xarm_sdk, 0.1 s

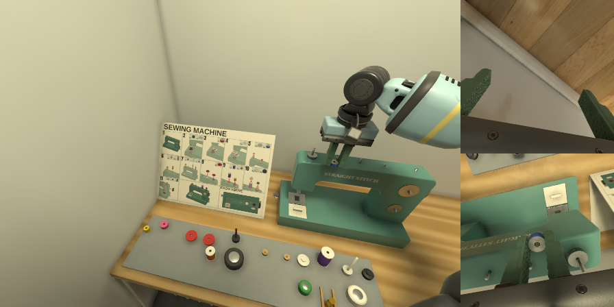R 491 -410 1045, 0 1 -100, 46 89 1, 19. L 46 355 372, 3 12 -99, -100 1 -3, 110. Base. Head -15 38. Camera 159 -23 1397, 76 -21 -61, -26 -96 0
right.set_servo_cartesian([491.0, -409.9, 1044.8, 179.6, 0.1, 152.6])
right.set_gripper_position(148)
left.set_servo_cartesian([45.8, 355.1, 372.1, -178.4, 6.7, -90.2])
left.set_gripper_position(850)
base.move(0.0, 0.0, 0.0)
head.move(-15.3, 37.6)

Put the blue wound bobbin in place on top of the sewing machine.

right.set_servo_cartesian([492.6, -465.5, 1071.4, 179.9, 0.2, 152.6])
right.set_gripper_position(112)
left.set_servo_cartesian([45.8, 355.1, 372.0, -178.4, 6.7, -90.2])
base.move(0.0, -0.1, 0.0)
